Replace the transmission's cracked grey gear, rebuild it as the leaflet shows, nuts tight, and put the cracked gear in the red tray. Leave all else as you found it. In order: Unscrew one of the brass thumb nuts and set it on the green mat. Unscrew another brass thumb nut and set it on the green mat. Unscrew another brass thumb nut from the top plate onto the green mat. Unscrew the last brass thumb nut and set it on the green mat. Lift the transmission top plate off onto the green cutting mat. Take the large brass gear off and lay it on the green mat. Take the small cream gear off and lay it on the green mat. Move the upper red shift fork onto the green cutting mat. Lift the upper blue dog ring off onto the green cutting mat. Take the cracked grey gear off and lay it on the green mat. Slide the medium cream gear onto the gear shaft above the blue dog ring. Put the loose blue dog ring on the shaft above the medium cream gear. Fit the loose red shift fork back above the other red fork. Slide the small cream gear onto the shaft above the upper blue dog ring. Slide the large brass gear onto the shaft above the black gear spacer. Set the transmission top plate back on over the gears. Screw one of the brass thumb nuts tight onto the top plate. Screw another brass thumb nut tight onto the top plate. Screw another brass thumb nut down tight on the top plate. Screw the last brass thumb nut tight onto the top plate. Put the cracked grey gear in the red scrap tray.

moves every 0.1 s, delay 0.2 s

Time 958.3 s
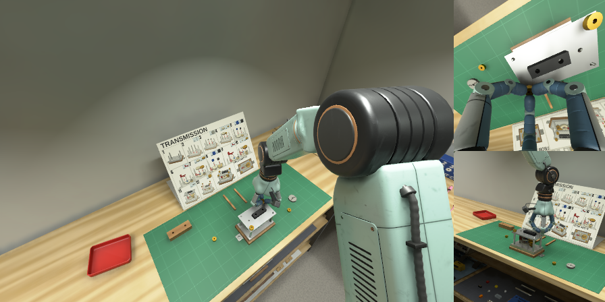C541 R533660357500600501410499544010t500487632i512506632m489507632e543535297

R500501500499560500500
R500501500500559500500
R500501500500559500500
R500501500500559501500
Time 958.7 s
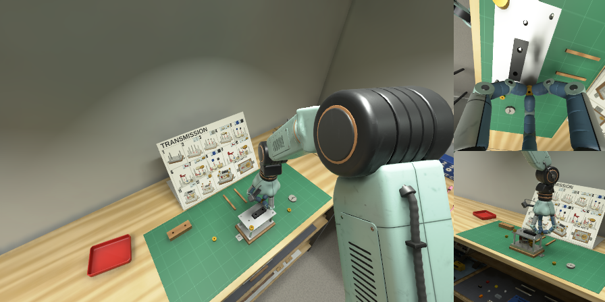C541 R533660357500600500478500598010t500487632i512506632m489507632e543535297

R500501500500559501500
R500501500500559500500
R500501500500559500500
R500501500500559500500
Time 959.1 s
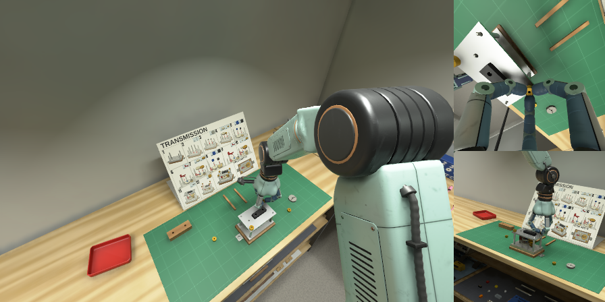C541 R533660357499600501562500578010t500487632i512506632m489507632e543535297

R500501500500559500500
R500501500500560500500
R500501500500560500500t500502499i496499498m503496498
R500501500500558500500
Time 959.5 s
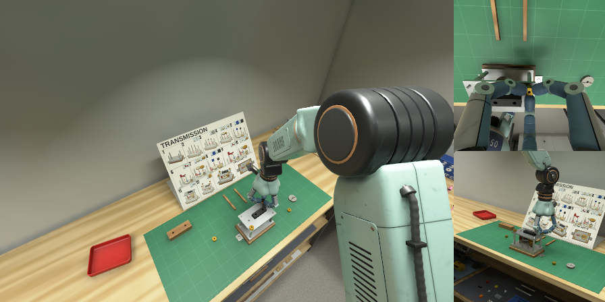C541 R533660357499600501600501500010t500487632i512506632m489507632e543535297

R500501500500558500500t500501499i498499499m501498499
R500501500500560500500t500501500i500499500m500501500
R500500500500534500500t500498500i502501500m498502500
R500499501500486500500t500496500i503502500m497502500
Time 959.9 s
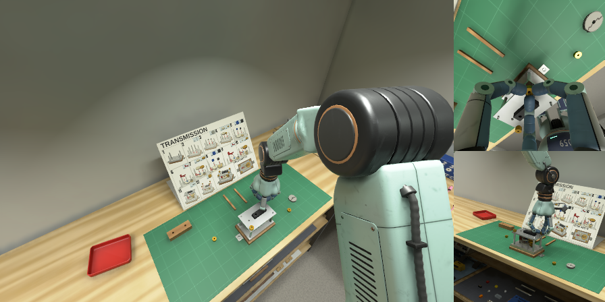C541 R533660357499600501563501423011t500487632i512506632m489507632e543535297

R500499500500452500500t500497500i503502500
R500499500500442500500t500498500
R500499500500440500500m499500500
R500500500500441500500m499500500
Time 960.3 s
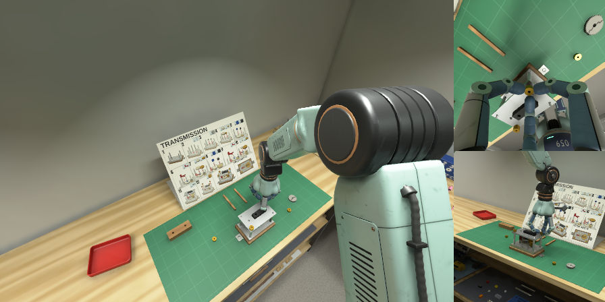C541 R533660357499600501582501442017t500483632i514508632m486509632e543535297

R500500500500441500500
R500500500500440500500
R500500500500440500500
R500500500500441500500
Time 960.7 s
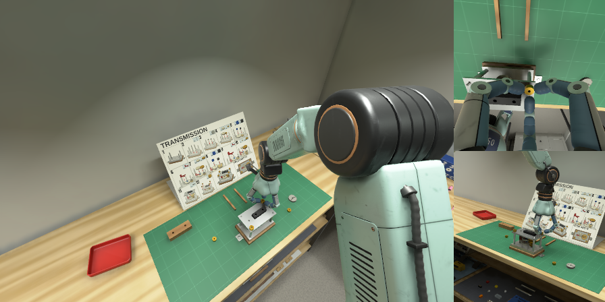C541 R533660357500600500596500528018t500483632i515508632m485509632e543535297

R500500500500440500500
R500500500500440500500
R500500500500441500500
R500500500500440500500
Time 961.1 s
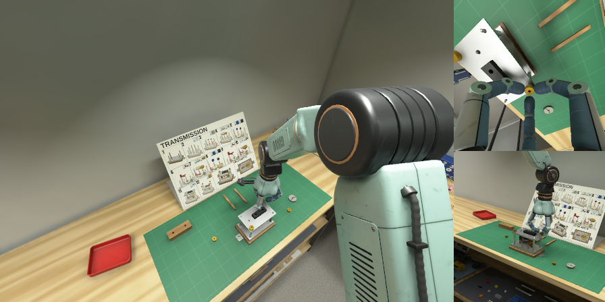C541 R533660357500600501539500592018t500483632i515508632m485509633e543535297

R500500500500441500500
R500500500500441500500
R500500500500441500500
R500500500500441500500
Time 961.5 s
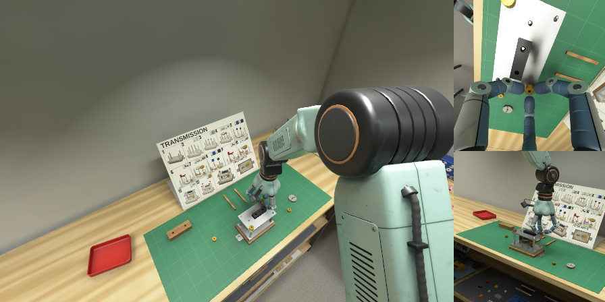C541 R533660357500600501451499587018t500483632i515508632m485509633e543535297

R500500500500441500500
R500500500500441500500
R500500500500440500500
R500500500501440500500
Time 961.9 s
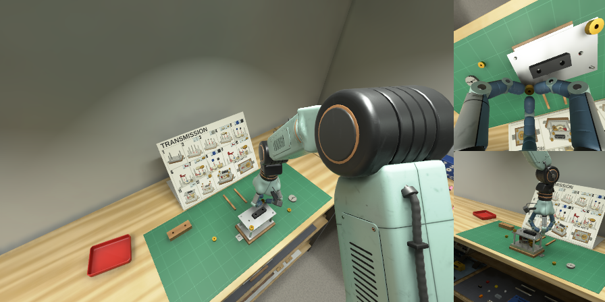C541 R533660357499600500401499517018t500483632i515508632m485509633e543535297

R500500500501441500500
R500500500500442499500
R500501500500441499500t500505500i496498500m504497500
R499502500500440500500
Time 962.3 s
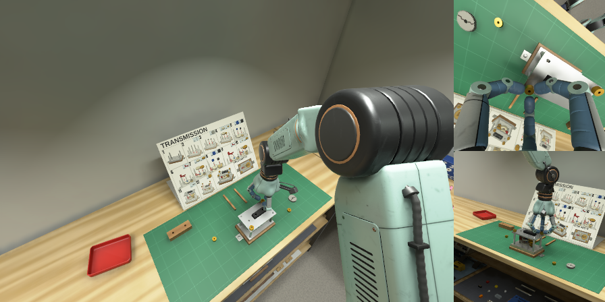C541 R533660357499600501425500434018t500483632i515508632m485509633e543535296

R500502500500454500500m504497500
R500501500500479500500t500499500i496498500m505498500
Rt500501499i498498499m503499498
Rt500503498i496497497m505498496
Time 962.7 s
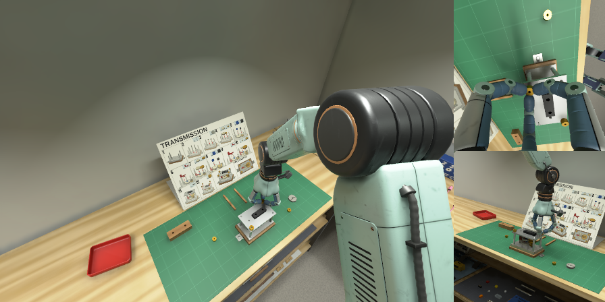C541 R533660357500600501490500400011t500487632i512508632m488506633e543535297

Ri497497497
R500501501500513500500m504498497
R500501500500537500500
R500501500500554500500
R500501500500559500500m503497498
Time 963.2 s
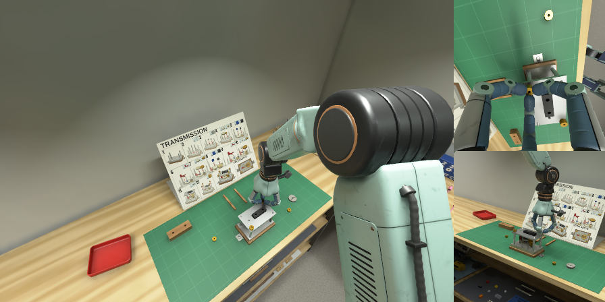C541 R533660357500600500484500401010t500487632i512507632m489507632e543535297

R500501500500559500500
R500501500500560500500
R500501500500560500500
R500501500500560501500
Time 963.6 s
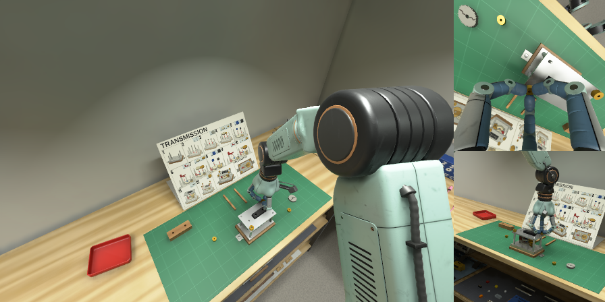C541 R533660357500600501416500447010t500487632i512506632m489507632e543535297

R500501500500560501500
R500501500499561500500
R500501500499559500500
R500501500500560500500
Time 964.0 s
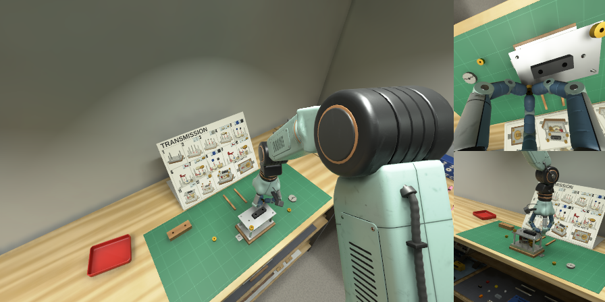C541 R533660357499600501406499533010t500487632i512506632m489507632e543535297

R500501500500560500500
R500501500500561501500
R500501500500560501500
R499501500500560500500
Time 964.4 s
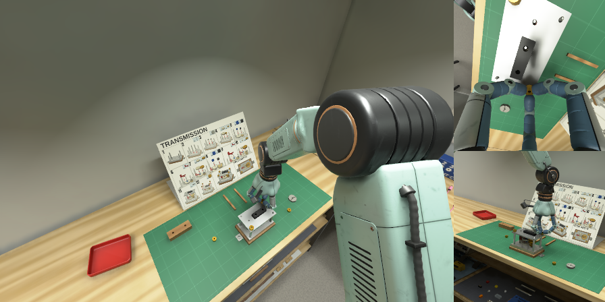C541 R533660357500600501467499594010t500487632i512506632m489507632e543535297

R499501500500560500500
R499501500500559500500i496498497m502496498
R499501500500561500500
R499501500500560500500
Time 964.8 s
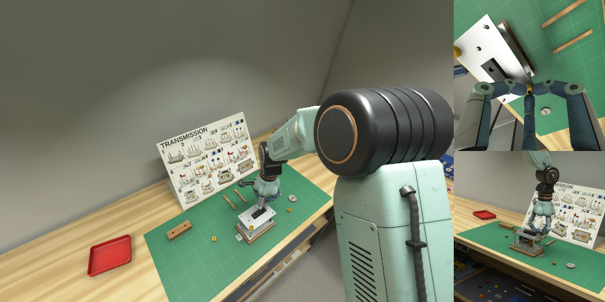C541 R533660357500600501552500585010t500487632i512506632m489507632e543535297

R500501500500559501500
R500501500500559501500
R500501500500559500500
R499501500499561500500
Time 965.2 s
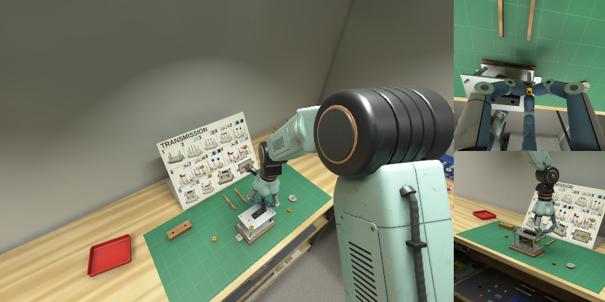C541 R533660357499600501599501512010t500487632i511507632m489506632e543535297

R499501501499560500500t500501500i498499499m501498499
R500501501500560500500t500499500i499500500m500499500
R500500500500532500500t500498500i502501500m498501500
R500499500500485500500t500497500i503501500m497501500
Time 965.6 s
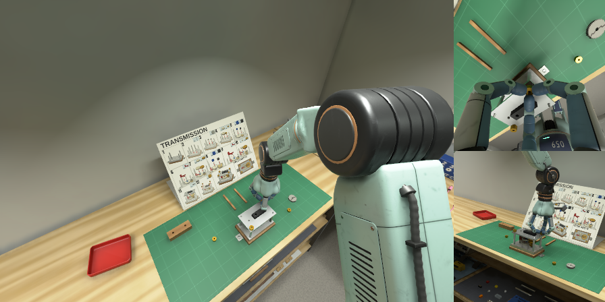C541 R533660357499600500578501438010t500487632i512507632m489506632e543535297

R500498501500452500500
R500498501501441500500t500498500m498502500
R500500500501441500500
R500500499500441500500t500499501i501501501
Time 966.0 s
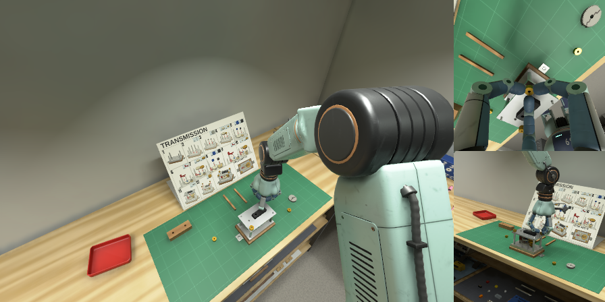C541 R533660357499600500575501434016t500484632i514508632m486507632e543535297

R500500500500441500500
R500500500500441500500
R500500500500440500500
R500500500501441500500
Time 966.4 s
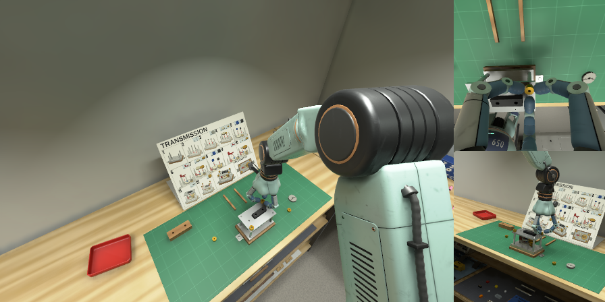C541 R533660357499600500600501505018t500483632i515508632m485509632e543535297

R500500500501441500500
R500500500500440500500
R500500500500441500500
R500500500500440500500
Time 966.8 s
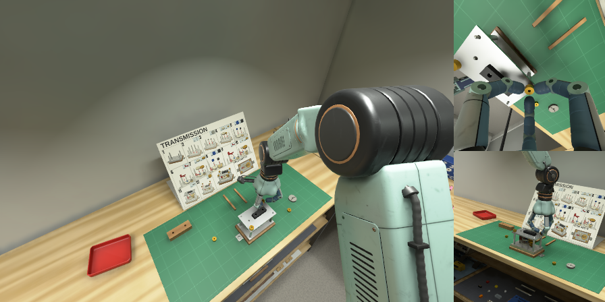C541 R533660357499600501548499588019t500483633i515509633m485509632e543535296

R500500500500441499500
R500501500500441499500
R500500500500440500500
R500500500500440500500
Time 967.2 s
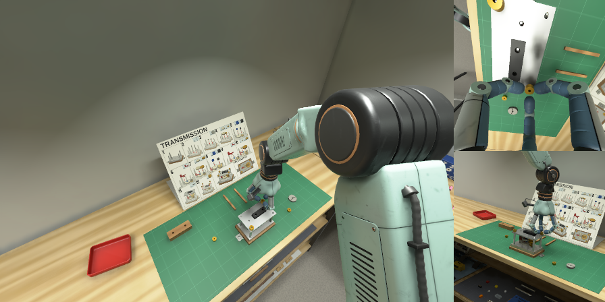C541 R533660357499600501462499592019t500483633i515509633m485509632e543535297

R500500500500441500500
R500500500500441500500
R500500500501440500500
R500500500501441500500
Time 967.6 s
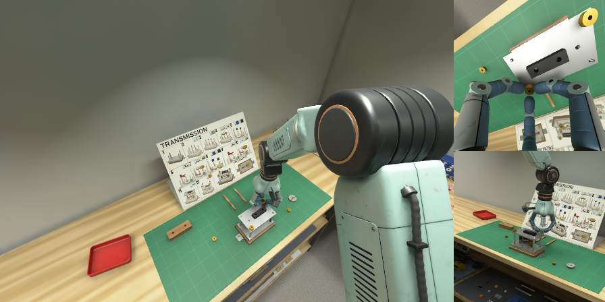C541 R533660357500600500404499528019t500483633i515509633m485509632e543535297

R500500500500440500500
R500500500500440500500
R500501500500440500500t500505500i496497500m504498500
R500502500501440499500
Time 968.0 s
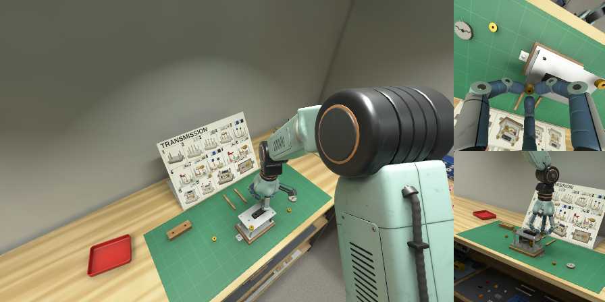C541 R533660357499600501412500452019t500483633i515509633m485509632e543535297

R500502500501453500500t500505500i496497500m504498500
R500500500500478500500t500505500i499500500m499500500
R500500500500495500500t500502498i497498498m502499498
Rt500503497i495497496m505497496
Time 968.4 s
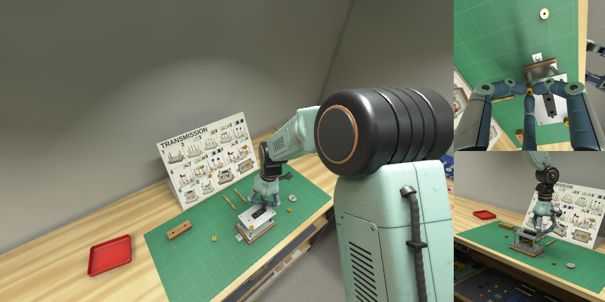C541 R533660357499600501487501401011t500487633i512507633m488507632e543535297

Rt500502497m505497497
R499501500500513500500t500503498i495497497m505497498
R499501500500537500500t500504498
R500500500499554500500
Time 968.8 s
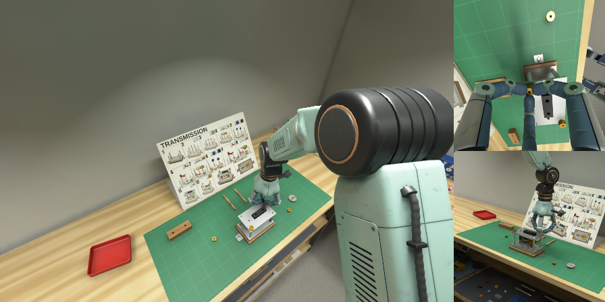C541 R533660357499600501491501400010t500487633i511507632m488507632e543535297

R500501500499560500500
R500501500500560500500
R500501500500560500500
R500501500500560500500
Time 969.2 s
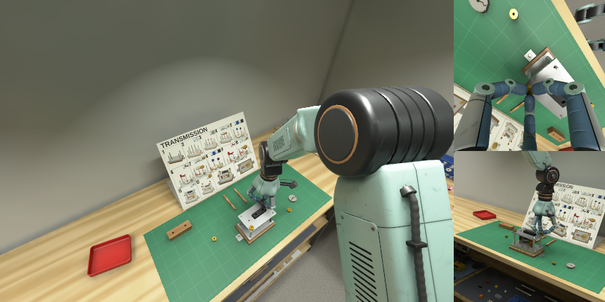C541 R533660357499600500430500429010t500487633i512506632m489507632e543535297

R500501500500559500500
R500501500500560500500
R500501501499559500500
R500501501499560501500
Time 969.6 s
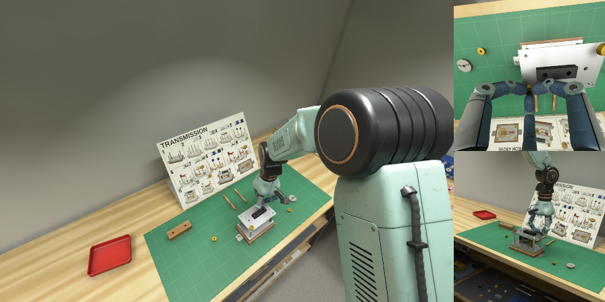C541 R533660357500600501400500500010t500487633i512506632m489507632e543535297

R500501500500559500500
R500501500500560500500
R500501500500560500500
R500501500500560500500
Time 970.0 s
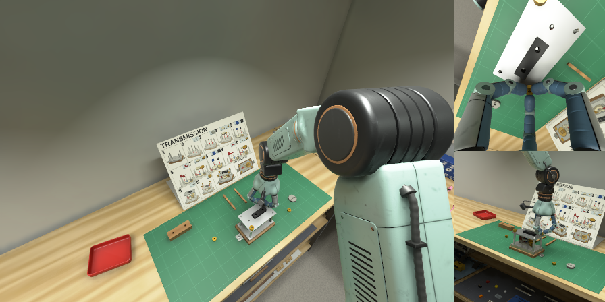C541 R533660357500600500446499584010t500487633i512506632m489507632e543535297

R500501500500559500500
R500501500500559500500
R500501500500559500500
R500501500500560500500
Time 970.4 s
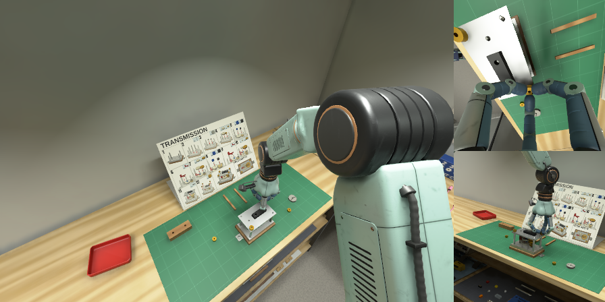C541 R533660357500600501533500594010t500487633i512506632m489507632e543535297

R500501500500560501500
R500501500500560500500
R500501500500558500500i494499497
R500501500500559500500
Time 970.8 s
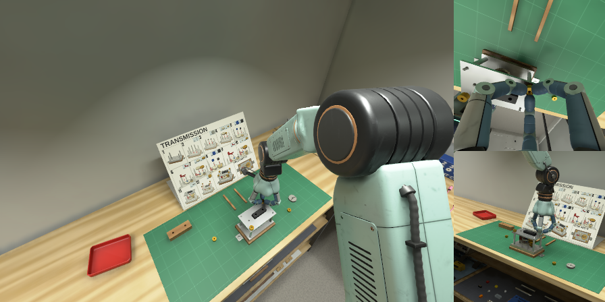C541 R533660357499600500595501533010t500487633i512506632m489507632e543535297

R500501500500559500500
R500501500500559500500t500502499i497499499m502498499
R500501500500560500500t500499500i500499500m501500500
R500500500500533500500t500498500i502501500m498501500
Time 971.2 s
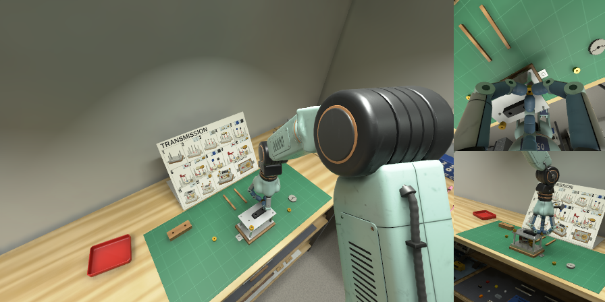C541 R533660357499600501585501448010t500488633i512506632m489507632e543535297

R500499500500486500500t500495500i504503500m496502500
R500499500500452500500t500496500
R500499500500441500500i502502500
R500499500500440500500
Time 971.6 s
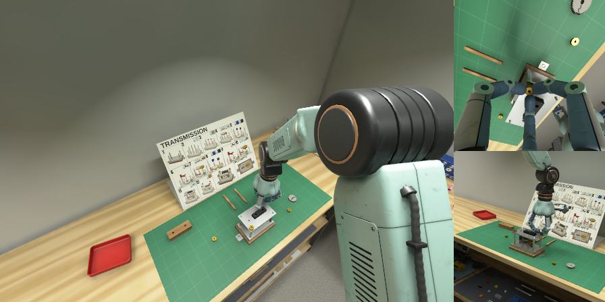C541 R533660357499600501558501419014t500485633i513507632m487508632e543535297

R500500500501440500500
R500500500501441500500
R500500500500440500500
R500500501500442500500
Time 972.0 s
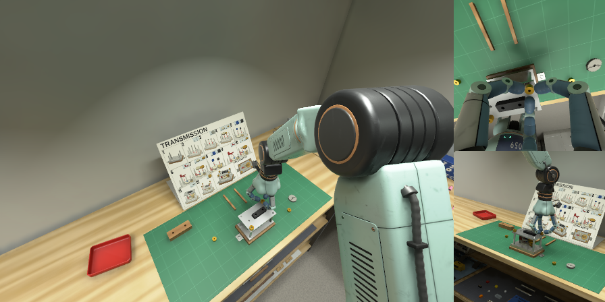C541 R533660357499600500599501483019t500483633i515509633m485509632e543535296

R500500501500441500500
R500500500500439500500
R500500499500440500500
R500500500500442500500
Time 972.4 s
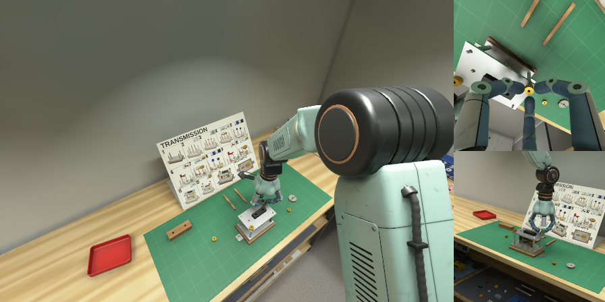C541 R533660357499600501567500574019t500483633i515509633m485509632e543535297

R500500500500441500500
R500501500500441500500
R500500500501439500500
R500500500501440500500
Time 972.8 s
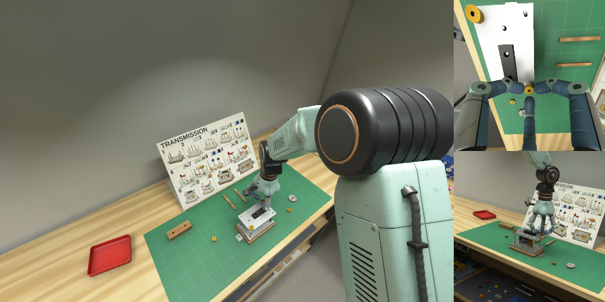C541 R533660357499600501495499600019t500483633i515509633m485509632e543535297

R500500500500440499500
R500500500500441499500
R500500500500441500500
R500500500500441500500
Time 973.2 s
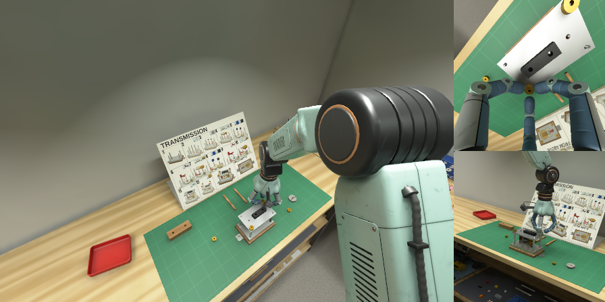C541 R533660357499600501412499548019t500483633i515509633m485509632e543535297

R500500500500441500500
R500500500500441500500
R500500500501440500500
R500501500501440500500t500506500i496498500m504497500
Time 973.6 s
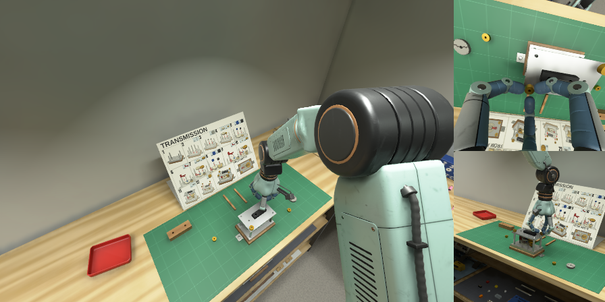C541 R533660357499600500407499462019t500483633i515509633m485509632e543535297

R500502500500441500500
R500502500500455500500t500505500i496498500m504497500
R500501500500479500500t500500499i496497500m504497500
Rt500501499i498498499m502499499
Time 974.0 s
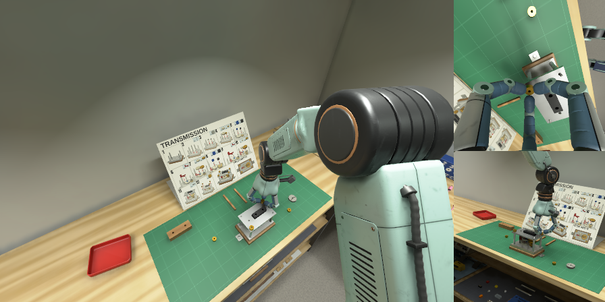C541 R533660357499600500473500404013t500487633i513507633m487507633e543535297

Rt500504497i496497496m505498496
Rt500504498
R500501500500513500500
R500500500500537500500
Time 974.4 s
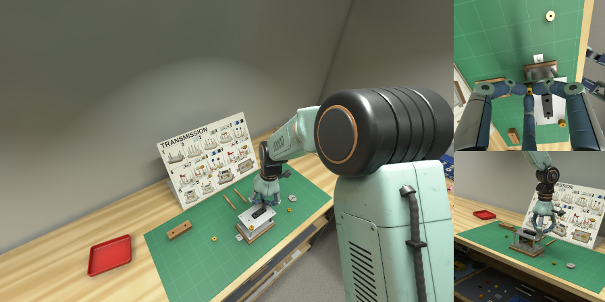C541 R533660357499600500492500400010t500487632i512507633m488506633e543535297

R500500500500554500500i496498498
R500501500500559500500
R500501500500560500500
R500501500500560500500
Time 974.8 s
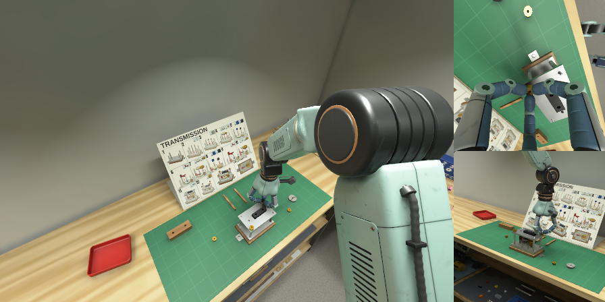C541 R533660357499600501447500415010t500488632i512506632m489507632e543535297

R500501500499559500500
R500501500499559500500
R500501500500560500500m503496498
R499501500500560500500
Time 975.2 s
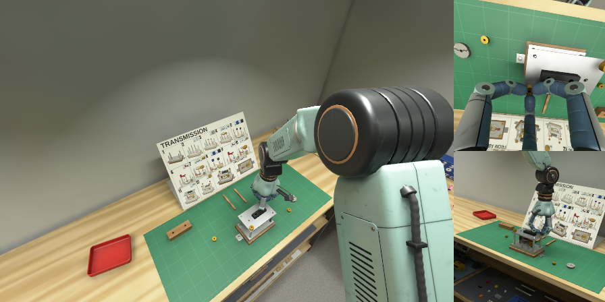C541 R533660357500600501401500489010t500488632i512506632m489507632e543535297

R499501500500558500500
R500501500500559500500
R500501500500560501500
R500501500500559501500
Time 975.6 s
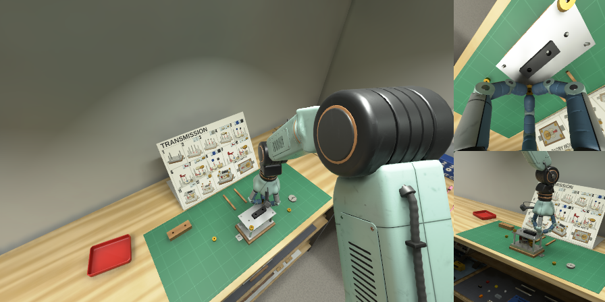C541 R533660357500600501421499562010t500487632i512506632m489507632e543535297

R500501501500559500500
R500501501500559500500
R500501500500559500500
R500501500500561500500
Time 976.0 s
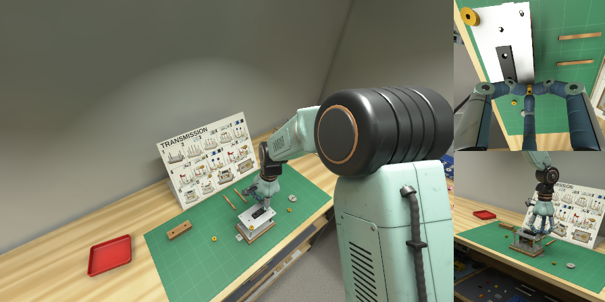C541 R533660357500600501511499599010t500487632i512506632m489507632e543535297

R500501501500559501500
R500501501500559501500
R500501500500558500500
R500501500500559500500
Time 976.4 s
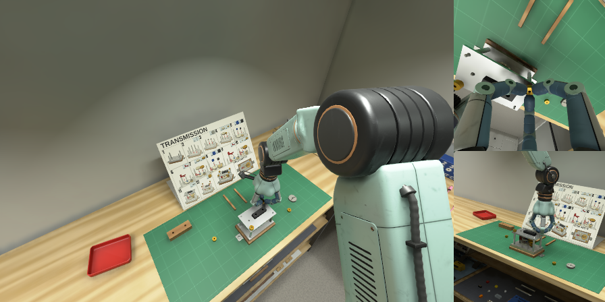C541 R533660357499600501585500553010t500487632i512506632m489507632e543535297

R500501500500561500500
R500501500500559500500
R500501500499559500500t500502499i498499499m502498499
R500501500499560500500t500500499i499500500m500499500
